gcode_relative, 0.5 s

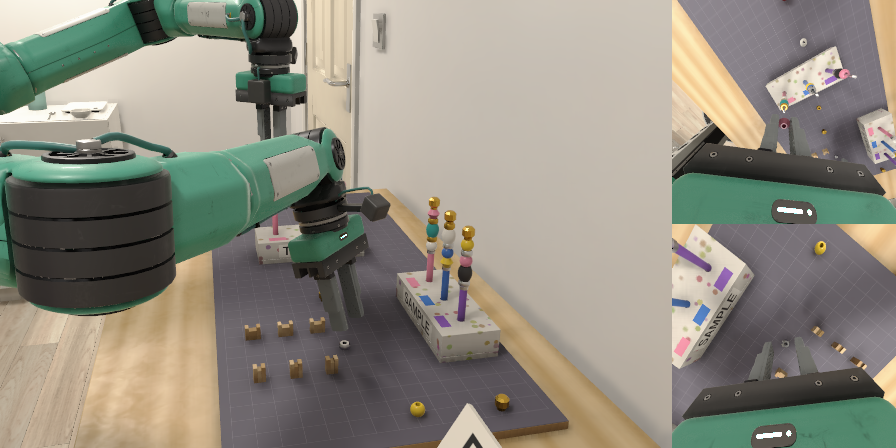R 651 -189 63, 20 -19 -96, -67 -74 0, 32. L 593 142 215, -1 0 -100, 78 -62 0, 16. Base. Camera 497 -869 450, 19 92 -35, 98 -20 0

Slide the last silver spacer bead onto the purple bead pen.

T1 G91 G1 X0.0 Y0.2 Z-27.3
T2 G91 G1 X0.7 Y0.4 Z-30.1 A-0.1 B-0.5 C0.5 S11.9
